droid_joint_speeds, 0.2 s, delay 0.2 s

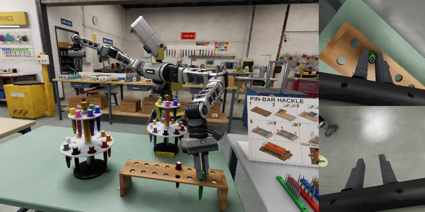R joints 131 47 -122 48 -70 107 112, 490 -469 419, 0 0 -100, 89 -45 0, 29. L joints 87 93 -105 73 -102 62 -120, 323 708 121, 9 33 -94, 96 -27 0, 14. Torso joints 411. Base. Camera 712 1029 477, -53 -80 -26, -84 55 2

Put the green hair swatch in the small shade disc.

[0.00, 0.00, 0.00, -0.01, 0.00, 0.00, 0.00, 0.74, 0.26, 0.03, 0.65, 0.07, -0.21, 0.85, -0.20, 0.89, 0.000, 0.000, 0.000, 0.00]
